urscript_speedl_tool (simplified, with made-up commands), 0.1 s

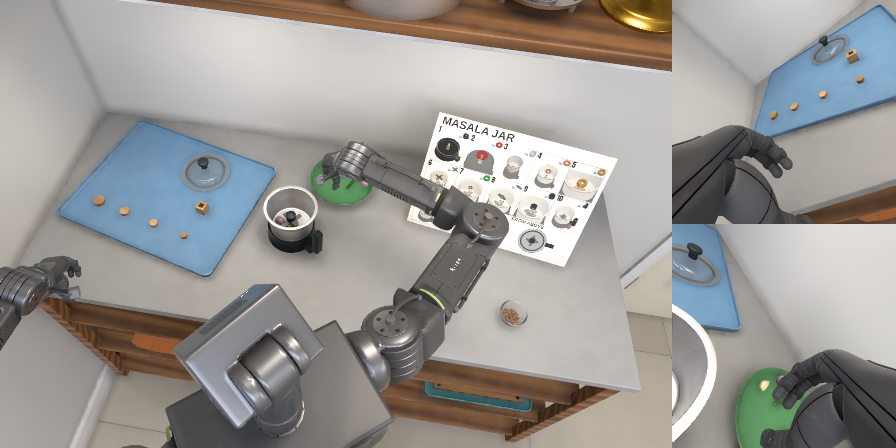R 35 962 763, 0 100 -1, -32 1 95, 27, tips 12 20 104, 20 59 105, 5 59 105, -9 34 55, -18 32 49. L -508 942 448, 0 100 -1, 18 0 -98, 44, tips 13 -11 105, 20 -68 105, 5 -68 105, -8 -34 55, -18 -33 50. Base. Camera 1082, 4 83 55, 100 -5 0

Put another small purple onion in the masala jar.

right: speedl(in_tool([-0.212, 0.115, 0.110, 0.01, 0.00, 0.65]), a=5)
right: rq_move(170)
right: set_thumb([0.000, 0.000, 0.000])
right: set_index([0.000, 0.000, 0.000])
right: set_middle([0.000, 0.000, 0.000])
right: set_ring([0.000, 0.000, 0.000])
right: set_little([0.006, 0.000, 0.013])
left: speedl(in_tool([0.000, 0.000, 0.000, 0.00, 0.00, 0.00]), a=5)
left: rq_move(114)
left: set_thumb([0.000, 0.000, 0.000])
left: set_index([0.000, 0.000, 0.000])
left: set_middle([0.000, 0.000, 0.000])
left: set_ring([0.000, 0.000, 0.000])
left: set_little([0.000, 0.000, 0.000])
set_base([0.000, 0.000, 0.00])
